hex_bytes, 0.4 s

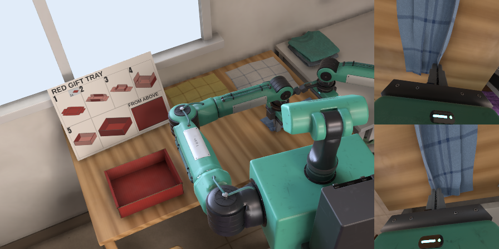R 423 1266 1235, 0 100 0, -40 0 92, 2. L 237 1266 1154, 0 100 1, 41 1 -91, 2. Base. Camera 2040, -7 72 69, 100 9 0

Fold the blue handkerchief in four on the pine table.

80C844691800800800FFF7F47BB690800800800FDF800800800
